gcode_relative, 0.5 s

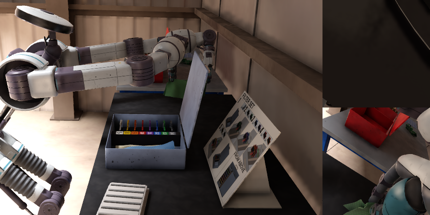R 741 363 990, 0 -1 -100, 0 100 -1, 0, tips 22 54 150, 31 71 154, 6 67 152. L 930 359 985, -1 0 -100, 2 100 0, 0, tips 23 -52 151, 32 -69 154, 6 -64 152. Base. Camera 593 -1654 1535, 4 94 -34, 100 -3 3

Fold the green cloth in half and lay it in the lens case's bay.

T1 G91 G1 X-15.3 Y-11.8 Z23.5
T2 G91 G1 X-15.9 Y-11.7 Z24.1
